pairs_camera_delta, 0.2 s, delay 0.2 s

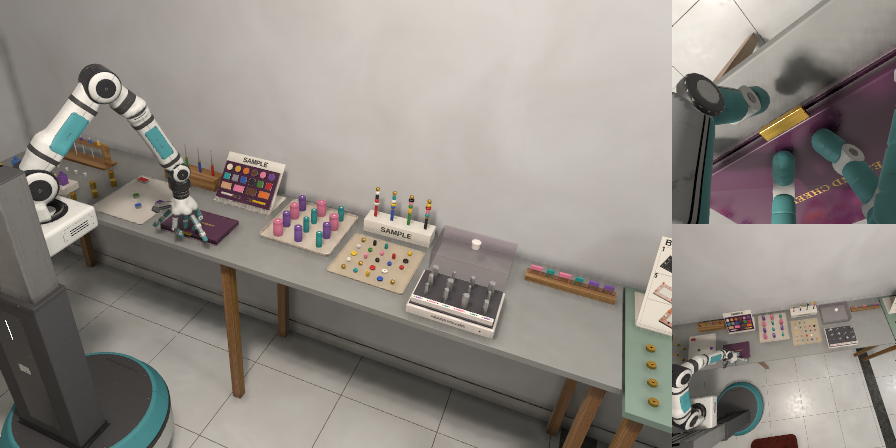R -566 22 2074, -4 83 55, 40 -49 77, 43, tips 0 -30 147, 111 -36 131, 18 23 146, -17 23 146, -113 -37 129. Base. Camera 1219, 4 -84 -55

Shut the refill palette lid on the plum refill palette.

position x=-1 y=+10 z=+5 rotation rx=-0.2 ry=+0.0 rz=+0.1 grip=+2 thumb thumb_x=+0 thumb_y=+1 thumb_z=+0 index index_x=+2 index_y=-1 index_z=-2 middle middle_x=-1 middle_y=+2 middle_z=+1 ring ring_x=-1 ring_y=+1 ring_z=+1 little little_x=+0 little_y=+0 little_z=+0 | base forward=+0 left=+0 turn_left=+0.0
